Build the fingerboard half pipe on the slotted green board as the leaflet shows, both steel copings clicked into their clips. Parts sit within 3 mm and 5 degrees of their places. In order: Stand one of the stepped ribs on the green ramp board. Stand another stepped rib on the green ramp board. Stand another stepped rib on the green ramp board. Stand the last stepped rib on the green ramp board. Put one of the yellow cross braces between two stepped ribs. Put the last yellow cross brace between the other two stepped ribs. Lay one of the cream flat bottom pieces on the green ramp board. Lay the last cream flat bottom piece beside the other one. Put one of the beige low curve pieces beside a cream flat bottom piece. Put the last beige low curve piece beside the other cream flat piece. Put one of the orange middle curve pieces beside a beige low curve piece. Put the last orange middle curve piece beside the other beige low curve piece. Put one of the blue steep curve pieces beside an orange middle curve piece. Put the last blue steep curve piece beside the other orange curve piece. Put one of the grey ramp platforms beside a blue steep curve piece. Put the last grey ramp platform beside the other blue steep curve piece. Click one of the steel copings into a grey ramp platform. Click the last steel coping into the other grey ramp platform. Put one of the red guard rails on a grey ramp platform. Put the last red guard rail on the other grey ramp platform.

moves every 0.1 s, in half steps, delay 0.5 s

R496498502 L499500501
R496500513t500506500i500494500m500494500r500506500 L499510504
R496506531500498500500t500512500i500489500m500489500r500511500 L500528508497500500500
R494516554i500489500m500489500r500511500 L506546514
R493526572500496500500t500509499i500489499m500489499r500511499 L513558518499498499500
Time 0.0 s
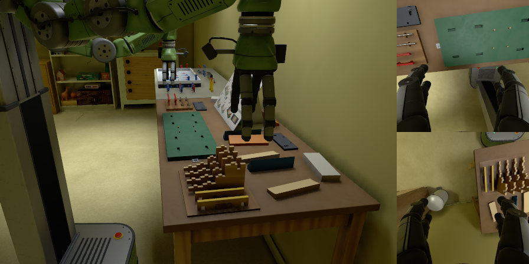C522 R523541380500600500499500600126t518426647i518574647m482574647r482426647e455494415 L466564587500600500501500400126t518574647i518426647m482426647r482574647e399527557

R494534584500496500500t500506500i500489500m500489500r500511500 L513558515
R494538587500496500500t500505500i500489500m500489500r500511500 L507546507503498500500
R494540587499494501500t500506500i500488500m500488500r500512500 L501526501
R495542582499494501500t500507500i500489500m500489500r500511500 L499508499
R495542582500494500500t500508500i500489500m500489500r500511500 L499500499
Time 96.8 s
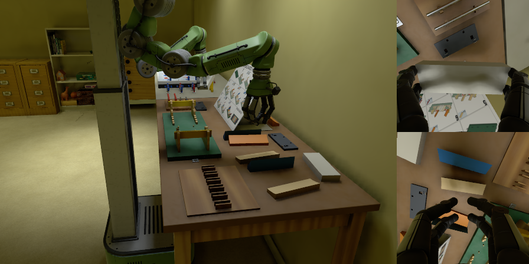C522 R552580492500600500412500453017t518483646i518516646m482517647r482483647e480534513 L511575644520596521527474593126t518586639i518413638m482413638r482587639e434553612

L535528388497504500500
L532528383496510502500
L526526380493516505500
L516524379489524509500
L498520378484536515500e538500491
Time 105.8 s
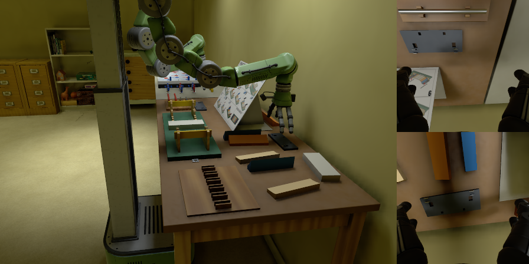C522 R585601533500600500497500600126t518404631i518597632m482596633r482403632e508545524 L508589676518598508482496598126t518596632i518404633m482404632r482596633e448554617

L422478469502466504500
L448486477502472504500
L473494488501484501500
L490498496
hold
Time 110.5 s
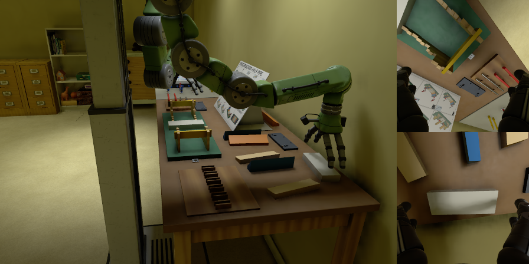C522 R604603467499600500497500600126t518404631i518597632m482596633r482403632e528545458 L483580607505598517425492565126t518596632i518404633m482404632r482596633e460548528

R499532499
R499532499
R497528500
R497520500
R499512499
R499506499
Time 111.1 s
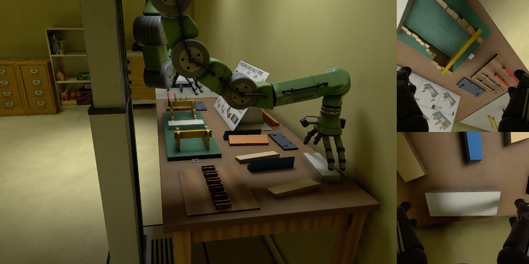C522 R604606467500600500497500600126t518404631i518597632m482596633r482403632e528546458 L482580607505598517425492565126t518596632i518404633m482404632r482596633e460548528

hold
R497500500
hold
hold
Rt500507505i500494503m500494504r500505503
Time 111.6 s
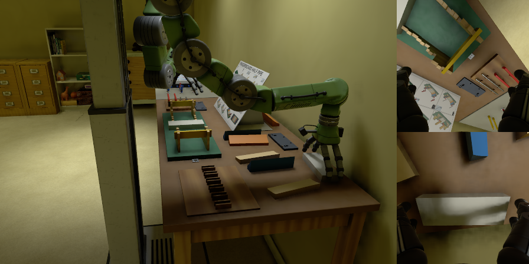C522 R604613467500600500497500600126t518404631i518597632m482596633r482403632e528547458 L482580607505598517425492565126t518596632i518404633m482404632r482596633e460548528

Rt500512509i500489507m500488508r500511507
Rt500513509i500488507m500488508r500511507
Rt500511508i500489508m500490507r500510507
Rt500499499i500498501m500498501r500502501
Rt500502500i500495502m500493503r500506502
Rt500505501i500490504m500487505r500510504
Rt500508504i500488505m500486506r500513506
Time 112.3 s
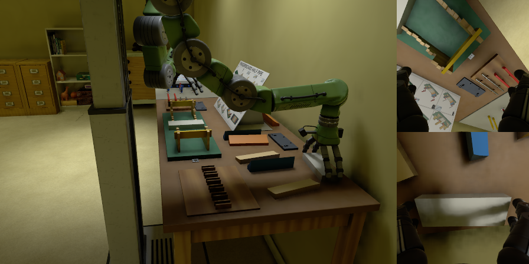C522 R604613467500600500497500600126t518410636i518592635m482591636r482407635e527547458 L482580607505598517425492565126t518596632i518404633m482404632r482596633e460548528

hold
Ri500490505m500488506
Ri500491505
hold
hold
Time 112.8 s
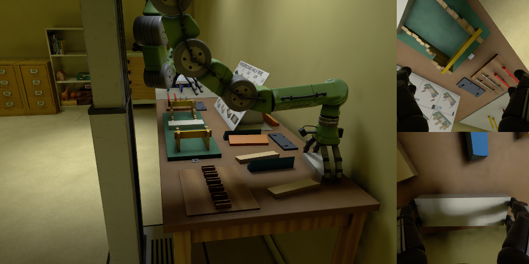C522 R604613467500600500497500600126t518413638i518587638m482586639r482412638e527547458 L482580607505598517425492565126t518596632i518404633m482404632r482596633e460548528

R499490499
R497476503
R485448522501492499500
R469426545501482499500
R452428573500468500500
R444438593499456501500
R441454606499448501500
R441466609501446501500
R437474607501446501500
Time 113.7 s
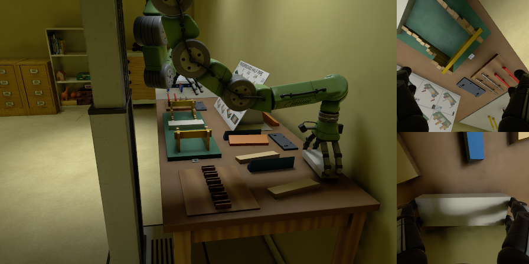C522 R603610468500600500496500600126t518414639i518587638m482587639r482413638e526547458 L483580607505598517425492565126t518596632i518404633m482404632r482596633e460548528

R432476603501450501500
R430478596501456501500
R433478585501462501500
R443484565500472500500
R461490543500482500500
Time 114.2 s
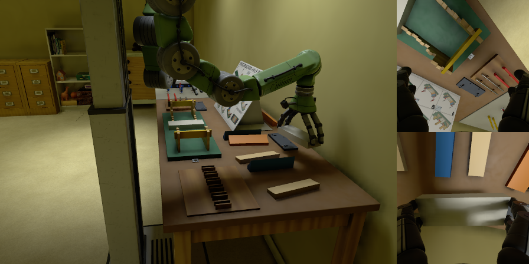C522 R589593493501600500456501590126t518414639i518587638m482587639r482413638e518546466 L482580607505598517425492565126t518596632i518404633m482404632r482596633e460548528

R478496521
hold
R499498499501500501500
hold
B499500500
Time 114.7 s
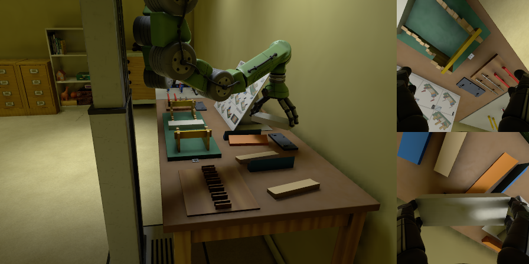C522 R572588517501600500426501567126t518414639i518587638m482587639r482413638e511544474 L482580607505598517425492565126t518596632i518404633m482404632r482596633e460548528

B491500500
B476500500
B461500501
B451501501
Rt500508504i500491504 B448501501
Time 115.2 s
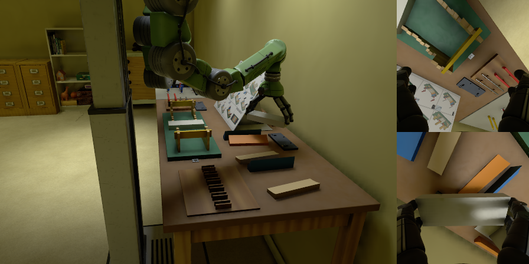C522 R569588520500600500423500564126t518414639i518587638m482587639r482413638e510544474 L483580607505598517425492565126t518596632i518404633m482404632r482596633e460548528

B454501501
B467500501
B484500500
hold
hold
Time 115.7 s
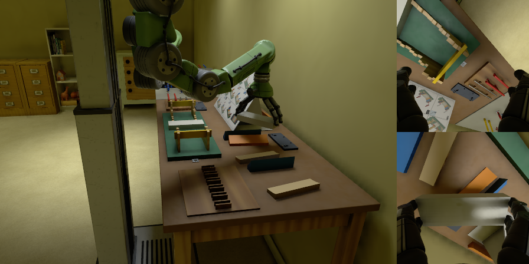C522 R559589519499600500423500564126t518414639i518587638m482587639r482413638e495544472 L472581606504598517425492565126t518596632i518404633m482404632r482596633e446548526

hold
hold
hold
hold
hold
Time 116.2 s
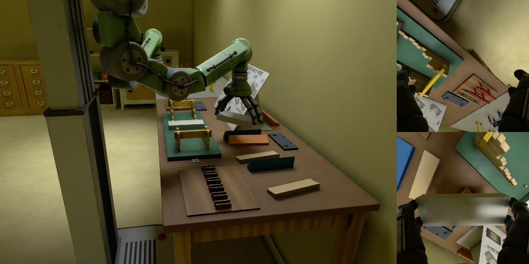C522 R539587516501600500423500564126t518414639i518587638m482587639r482413638e481544471 L452580603505598517424493565126t518596632i518404633m482404632r482596633e430548524

Rm500487506r500510505
hold
hold
R479494508500494500500
R451490518500484500500
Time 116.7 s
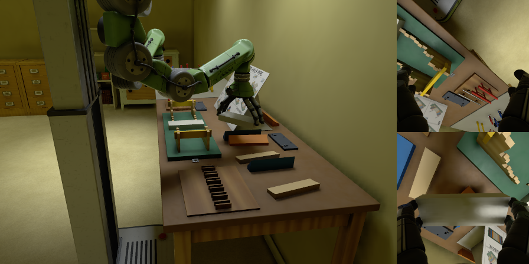C522 R539588516500600500423500564126t518414639i518587638m482587639r482413638e481544470 L452580603505598517425492565126t518596632i518404633m482404632r482596633e431548524

R421492533497472500500
R399498545493460499500
R386504556494448500500
R384510559496440502500
R381518556500436503500
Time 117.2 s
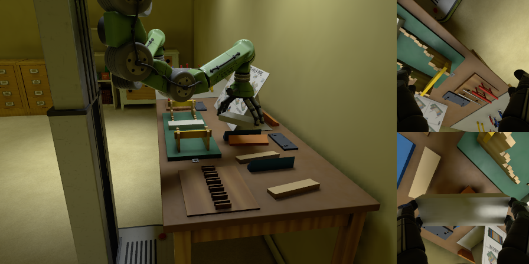C522 R539588517500600500422500563126t518414639i518587638m482587639r482413638e480544471 L453580603504598517425492565126t518596632i518404633m482404632r482596633e431548524

R383524553507436504500
R397538541507448504500
R416548532504464504500
R447544519503480503500
R480530506
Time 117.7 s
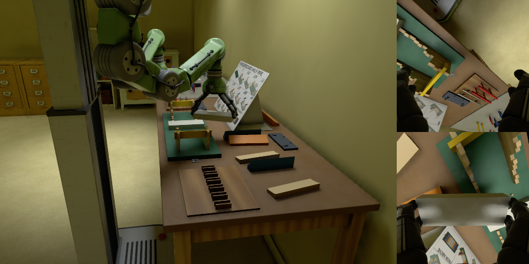C522 R512588530501600496404502526126t518414639i518587638m482587639r482413638e469545472 L453580603505598517425492565126t518596632i518404633m482404632r482596633e431548524

R497516500
hold
hold
R500498497
hold
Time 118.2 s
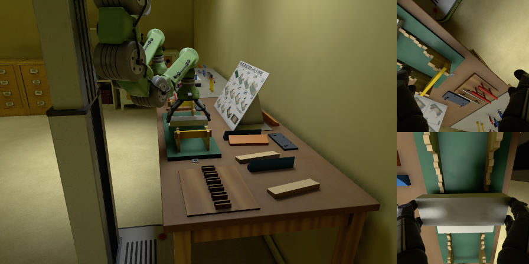C522 R488598540501600499401500485126t518414639i518587638m482587639r482413638e461550470 L453580603505598517425492565126t518596632i518404633m482404632r482596633e431548524

R499506499
R499518499501498499500
R499520501
R499512504
R499508504
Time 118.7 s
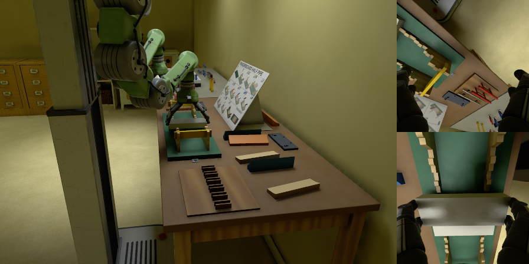C522 R488601541500600500401500485126t518414639i518587638m482587639r482413638e460551470 L453580603505598517425492565126t518596632i518404633m482404632r482596633e431548524

R499508501
R499508499
R498508496
R500510497
R500510497
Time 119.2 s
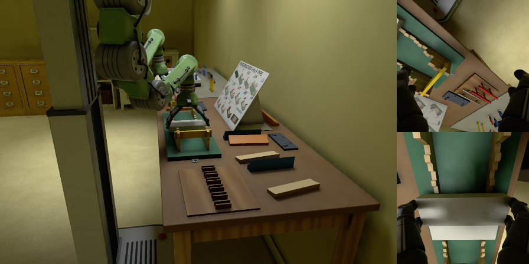C522 R488604541501600500401501484126t518414639i518587638m482587639r482413638e460552470 L453580603505598517425492565126t518596632i518404633m482404632r482596633e431548524

R500506497
hold
hold
Ri500493504m500488506r500509505
Rt500503502i500497502m500495503r500504502
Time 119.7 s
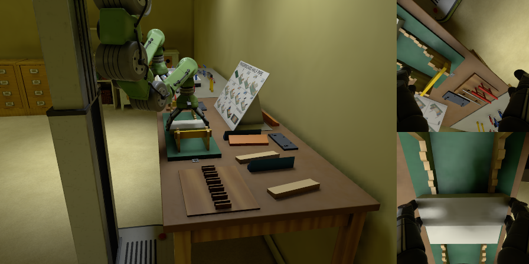C522 R488607541501600500401501484126t518414639i518587638m482587639r482413638e460553470 L453580603505598517425492565126t518596632i518404633m482404632r482596633e431548524

Rt500499500i500501500m500501500r500500499
Rt500499499i500501499m500501499r500499499
Rt500498498i500501498m500501498r500498498
R499496499t500498498i500502498m500502498r500497498
R499490499t500496497i500504497m500504497r500495497
R500478497t500493494i500507496m500508495r500493496
R504456490
R513436477
R533428449499498501500t500498499r500498499
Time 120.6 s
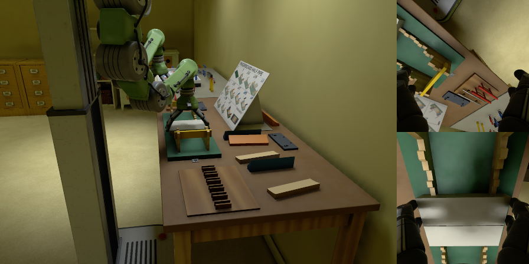C522 R488608541501600500401501484126t518412638i518589637m482589637r482412637e460553469 L453580603505598517425492565126t518596632i518404633m482404632r482596633e431548524

R552430423499496501500
R563444405497496503500
R567458398494496503500
R571472397493494505500
R575484395493494505500
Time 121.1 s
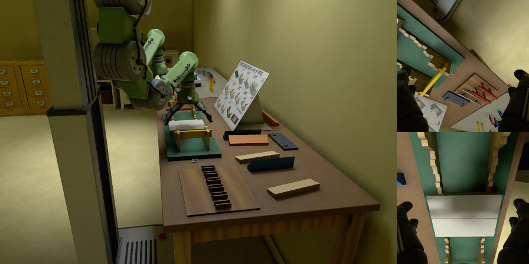C522 R489599539501600501401501484126t518405632i518595633m482596633r482405633e460551468 L453580603505598517425492565126t518596632i518404633m482404632r482596633e431548524

R576496393492494503500
R575506395492494503500
R576512396494492503500
R579518396497492500500
R581522398499494499500
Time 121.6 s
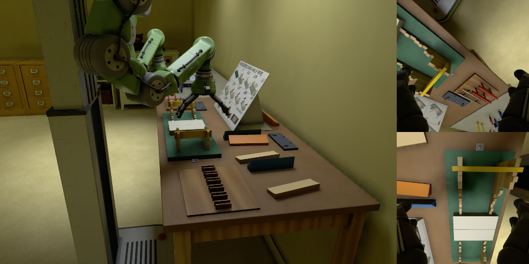C522 R506585515498600499402498480126t518404631i518596633m482596633r482403632e460544458 L453580603505598517425492565126t518596632i518404633m482404632r482596633e431548524

R579526399500496497500e529502492
R581526400501494496500e534502490
R579528402503494494500e541502488
R582528402503494494500e549506485 Le500500500
R582528402503496494500
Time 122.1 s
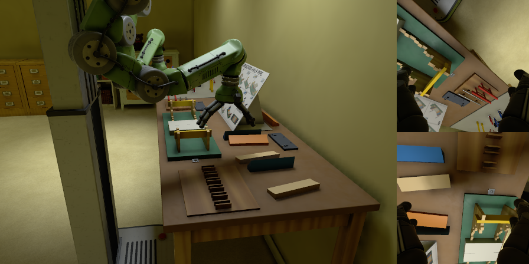C522 R526587487494600495404493474126t518404632i518596633m482596633r482403633e464540454 L453580603505598517425492565126t518596632i518404633m482404632r482596633e431548524

R584528403503496494500
R582530405503494494500
R577532410503494494500
R568532424501496496500
R541528453
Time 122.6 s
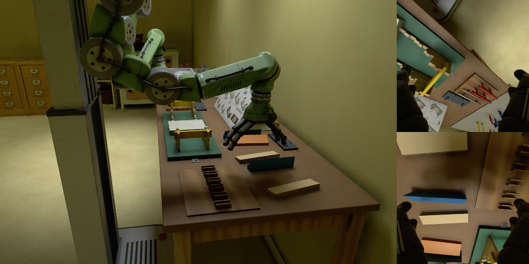C522 R548594461496600498405496469126t518404632i518596633m482596633r482403633e475541451 L453580603505598517425492565126t518596632i518404633m482404632r482596633e431548524

R513522482
R500512497
R499502501
hold
hold
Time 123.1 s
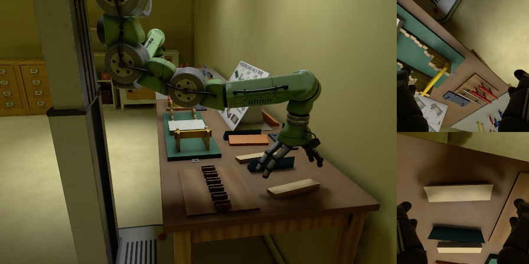C522 R569603438499600501406499465126t518404632i518596633m482596633r482403633e493540444 L453580603505598517425492565126t518596632i518404633m482404632r482596633e431548524

R500512500e500492500 Le500490497
R499524501e500496500
R496532502
R497534500499500499500
R499526501
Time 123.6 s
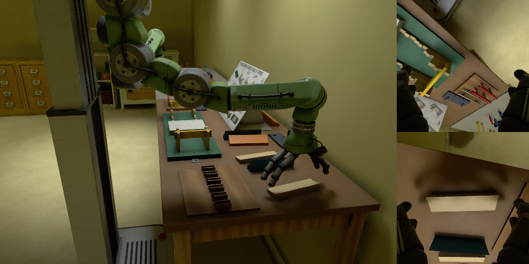C522 R571606435500600500406500465126t518404632i518596633m482596633r482403633e495540443 L453580603505598517425492565126t518596632i518404633m482404632r482596633e431548524

R499520501
R499512499
R499506499
R497502500
hold
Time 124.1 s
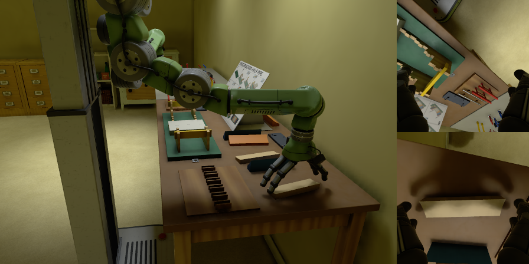C522 R571611435500600500406500465126t518404632i518596633m482596633r482403633e495541443 L453580603505598517425492565126t518596632i518404633m482404632r482596633e431547524

hold
hold
hold
hold
hold
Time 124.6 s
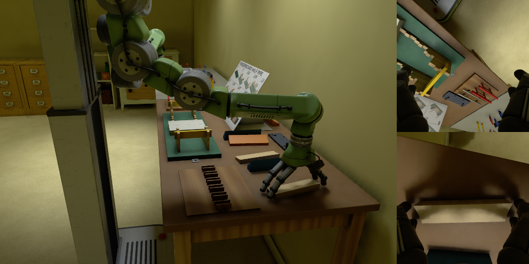C522 R571616435500600500406500465126t518404632i518596633m482596633r482403633e495542443 L453580603505598517425492565126t518596632i518404633m482404632r482596633e431547524

R497498503
hold
R497498500
hold
Rt500504503i500497502m500497502r500502501
Rt500510508i500491506m500491506r500508505
Rt500513510i500488509m500488509r500512508
Rt500512508i500489507m500489507r500511507
Rt500499499i500498501r500510507
Rt500503501i500493503r500503501
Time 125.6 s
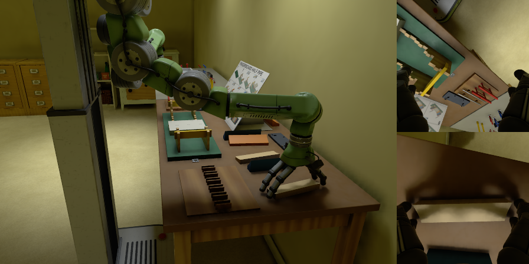C522 R571616436500600500406500465126t518404632i518596633m482596633r482404633e495542443 L453580603505598517425492565126t518596632i518404633m482404632r482596633e431547524

Rt500507503i500488506m500490505r500507503
Rt500512506i500484508m500485507r500513506
hold
Rt500510505r500513506
hold
hold
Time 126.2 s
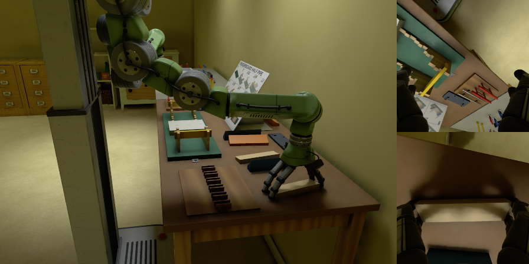C522 R571616436500600500406500465126t518412638i518590637m482588639r482412639e495542443 L453580603505598517425492565126t518596632i518404633m482404632r482596633e431547524

R497490500
R496474504
R482442519
R465416538
R446414565500502500500
R433424585501504501500
R426436595503506503500
R426444601504506501500
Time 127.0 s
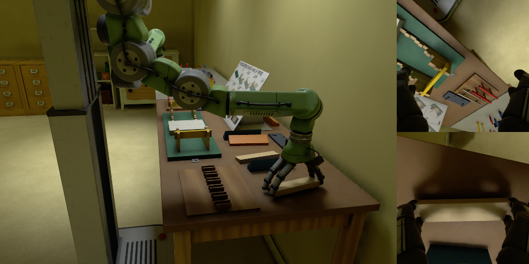C522 R570612436500600500406500465126t518413638i518588638m482586639r482413639e494541444 L453580603505598517425492565126t518596632i518404633m482404632r482596633e431547524

R426454604504506501500t500511505m500487506
R425460605504506501500
R422464605504508501500
R420468608504508501500
R417476608503506503500
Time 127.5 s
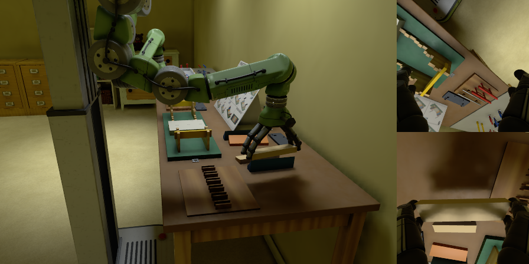C522 R554592456501600501405501468126t518413638i518588638m482586639r482413639e479540449 L453580603505598517425492565126t518596632i518404633m482404632r482596633e431547524

R415484607502506504500
R414494605500508503500
R411504603499508501500
R408514597499508501500
R405524592497508503500
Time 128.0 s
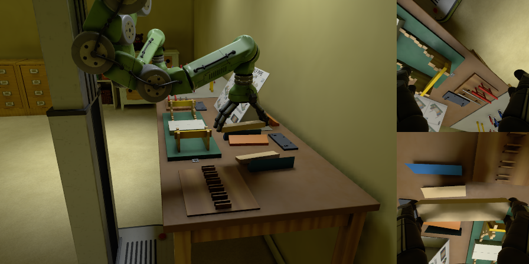C522 R534582485502600503403503474126t518414639i518588638m482587639r482414639e466539453 L453580603505598517425492565126t518596632i518404633m482404632r482596633e431547524

R402540583499506504500
R404554575500506503500
R420566557
R441572538501502501500
R467556518
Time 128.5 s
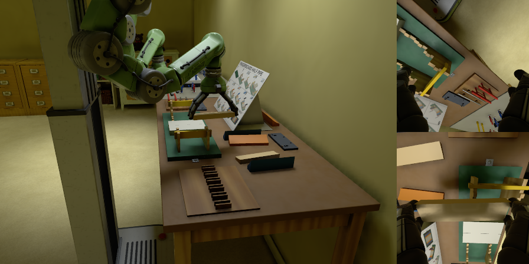C522 R511583512501600501402502481126t518414639i518588638m482587639r482414639e461541457 L453580603505598517425492565126t518596632i518404633m482404632r482596633e431547524

R487532505t500511506r500511505
R497512500
hold
hold
hold
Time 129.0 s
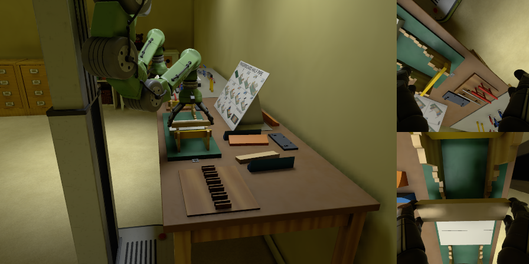C522 R490599528500600499401500484126t518414639i518588638m482587639r482414639e458550460 L453580603505598517425492565126t518596632i518404633m482404632r482596633e431547524

hold
R501500499
hold
R500500497
hold
R499500499
hold
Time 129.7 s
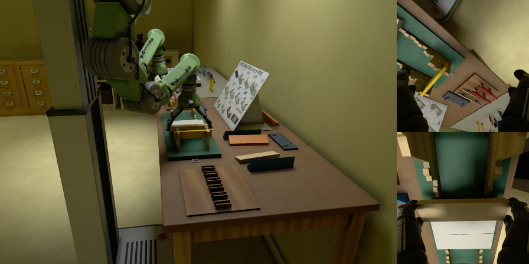C522 R490601528500600500401500484126t518413639i518588638m482587639r482414639e457552460 L453580603505598517425492565126t518596632i518404633m482404632r482596633e431547524

R497504500
R499514501499500499500
R499518501
R499514501
R499508501
R497504503t500513506i500486507m500488506r500510505
R499502504
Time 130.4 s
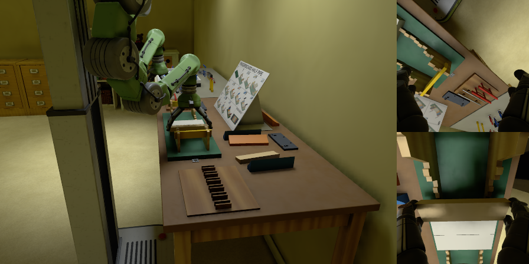C522 R490602528500600500401500484126t518413639i518588638m482587639r482414639e457552459 L453580603505598517425492565126t518596632i518404633m482404632r482596633e431547524

R499502501
R499504499
R500504497
R497502497
R494502497
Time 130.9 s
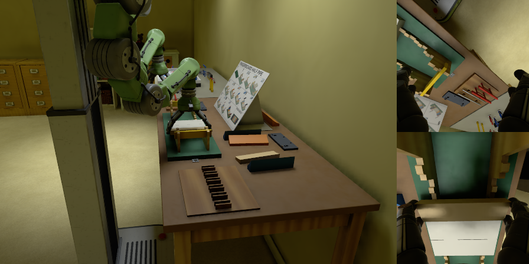C522 R490606529500600499401500484126t518413639i518588638m482587639r482414639e458553460 L453580603505598517425492565126t518596632i518404633m482404632r482596633e431547524

R491502498
R490500496
R490500496500500500500
hold
R496502499
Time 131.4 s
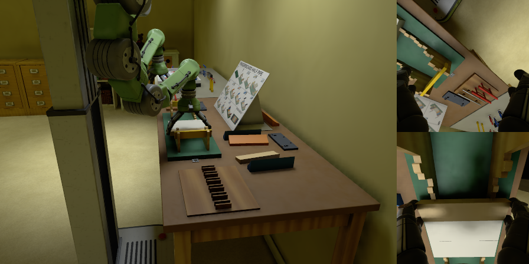C522 R490607529500600499401500484126t518414639i518588638m482587639r482414639e457553460 L453580603505598517425492565126t518596632i518404633m482404632r482596633e431547524

R500504500
R501504499
R501504499
R501504499
hold
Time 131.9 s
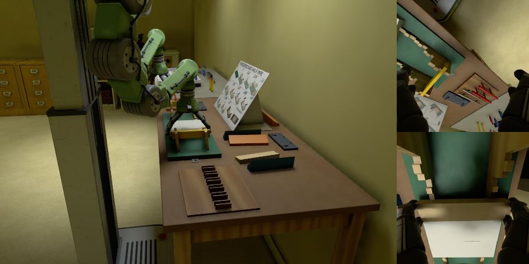C522 R489607529501600500401501485126t518413639i518588638m482586640r482413639e457553459 L453580603505598517425492565126t518596632i518404633m482404632r482596633e431547524

hold
Rt500509505i500490505m500492504r500508504 L502484521506500497500
R500498500t500503502i500497502m500497502r500503502 L508468545513500495500
Rt500499500i500501500m500501500r500499500 L516460574518500492500
Rt500499499i500501499m500501499r500498499 L525456594525500490500
